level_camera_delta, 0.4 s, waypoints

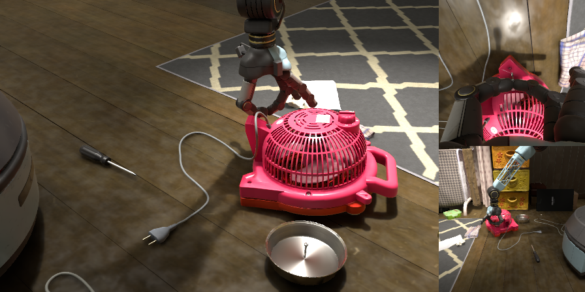R 118 591 1085, 10 99 -4, 86 -7 50, 0, tips 0 -10 157, 30 116 164, 0 12 159, -30 116 164. Camera 707, 1 53 85, 100 -1 0

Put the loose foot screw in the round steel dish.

R499414494493515503500t500502499i500499501m500496498r500499501
